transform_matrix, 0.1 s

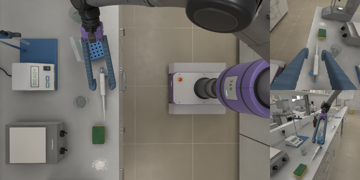R 807 -19 123, -2 69 -73, 100 3 1, 62. Camera 670 3 1028, -2 1 -100, -100 0 2
matrix: -0.027 0.999 -0.017 0.807 0.726 0.032 0.687 -0.019 0.688 0.006 -0.726 0.123; gripper: 0.062

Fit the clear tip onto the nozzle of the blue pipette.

matrix: -0.026 0.999 -0.031 0.793 0.724 0.041 0.688 -0.030 0.689 -0.005 -0.725 0.159
